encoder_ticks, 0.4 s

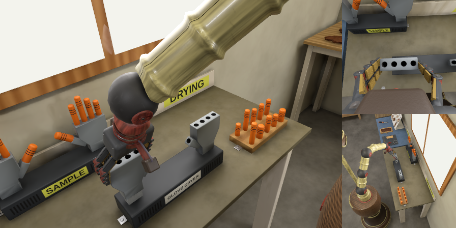R joints -47 32 -1 97 -34 40 76, 579 451 202, 45 -5 -89, -8 -100 1, 103. Torso joints 248. Base. Camera 162 642 651, 62 -53 -57, -69 -72 -8
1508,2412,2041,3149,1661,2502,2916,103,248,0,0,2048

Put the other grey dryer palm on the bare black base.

1507,2423,2055,3153,1638,2477,2943,95,248,0,0,2048
